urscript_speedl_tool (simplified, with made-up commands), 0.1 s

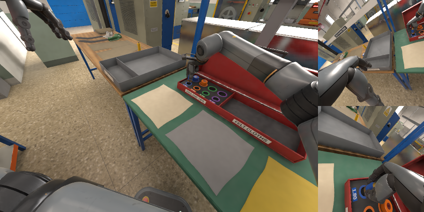R 184 334 568, 0 100 -1, 5 1 100, 16, tips 17 30 124, 25 61 124, 6 64 126, -14 43 56. L -342 94 379, 0 100 0, -25 0 -97, 96, tips 17 13 122, 29 -106 123, 6 -107 125, -18 -107 121. Base. Head 14 46. Camera 416, 0 72 70, 100 0 0

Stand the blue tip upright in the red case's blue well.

right: speedl(in_tool([-0.005, -0.007, 0.009, 0.00, 0.00, 0.00]), a=5)
right: rq_move(251)
right: set_thumb([0.000, 0.000, 0.000])
right: set_index([0.000, 0.000, 0.000])
right: set_middle([0.000, 0.000, 0.000])
right: set_ring([0.000, 0.000, 0.000])
left: speedl(in_tool([0.000, 0.000, 0.000, 0.00, 0.00, 0.00]), a=5)
left: rq_move(0)
left: set_thumb([0.000, 0.000, 0.000])
left: set_index([0.000, 0.000, 0.000])
left: set_middle([0.000, 0.000, 0.000])
left: set_ring([0.000, 0.000, 0.000])
set_base([0.000, 0.000, 0.00])
set_head([0.00, 0.00])
